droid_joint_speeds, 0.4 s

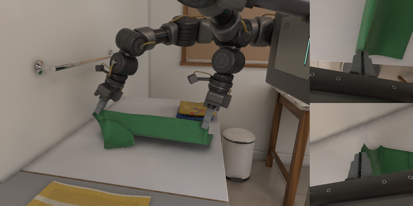R joints 92 -5 -109 45 -64 -14 -25, 755 -76 114, 52 -13 -85, -25 -97 0, 4. L joints 108 -4 -111 131 -68 -13 28, 372 24 113, 24 -7 -97, -26 -97 0, 4. Torso joints 651. Camera 471 714 384, 9 -95 -29, -100 -9 1

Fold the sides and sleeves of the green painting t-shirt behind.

[0.02, 0.01, 0.02, 0.03, -0.04, -0.01, 0.04, 0.97, 0.02, 0.02, 0.02, 0.03, 0.00, 0.01, -0.01, 0.97, 0.001]
